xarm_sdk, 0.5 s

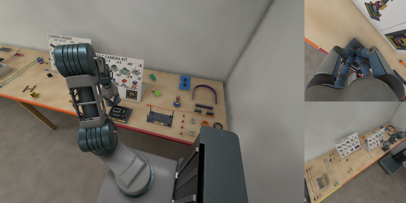R 359 -373 70, 0 0 -100, -100 3 0, 9, tips 0 -14 157, 14 0 157, 0 14 157, -15 0 158. Base. Head -74 50. Camera -40 90 751, 17 -62 -77, -96 -27 0
arm.set_servo_cartesian([359.2, -373.4, 69.8, -179.8, 0.3, -91.6])
arm.set_gripper_position(49)
arm.move_thumb(0.0, -14.3, 157.5)
arm.move_index(13.8, 0.0, 157.3)
arm.move_middle(0.0, 14.0, 157.5)
arm.move_ring(-15.4, 0.0, 158.0)
base.move(0.0, 0.0, 0.0)
head.move(-74.4, 50.3)

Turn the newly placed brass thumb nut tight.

arm.set_servo_cartesian([358.0, -373.8, 76.0, -180.0, 0.2, -126.7])
arm.set_gripper_position(39)
arm.move_thumb(0.0, -12.8, 156.7)
arm.move_index(12.8, 0.0, 157.5)
arm.move_middle(0.0, 14.2, 157.0)
arm.move_ring(-12.2, 0.0, 156.8)
